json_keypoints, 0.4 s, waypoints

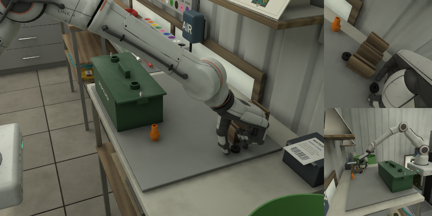R 780 -152 34, 3 0 -100, 100 4 3, 24, tips 22 35 176, 22 98 178, 9 62 106, -14 57 94, -30 55 85. Base. Camera 321 -763 612, 30 80 -52, 94 -35 0
{"arm": {"points": [776.5, -152.4, 154.0, 758.1, -153.1, 33.4, 801.7, -151.3, 34.7], "thumb": [21.5, 34.8, 176.4], "index": [21.9, 98.1, 177.9], "middle": [9.2, 61.6, 105.9], "ring": [-13.7, 56.7, 93.9], "little": [-29.8, 55.1, 85.0]}, "base": [0.0, 0.0, 0.000]}

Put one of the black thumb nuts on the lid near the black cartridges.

{"arm": {"points": [776.2, -152.4, 154.3, 762.7, -152.9, 33.8, 797.2, -151.7, 34.9], "thumb": [21.1, 41.2, 176.6], "index": [21.6, 91.1, 177.9], "middle": [9.1, 62.0, 105.8], "ring": [-13.8, 56.7, 93.9], "little": [-29.8, 55.1, 84.3]}, "base": [-0.4, -0.3, 0.000]}
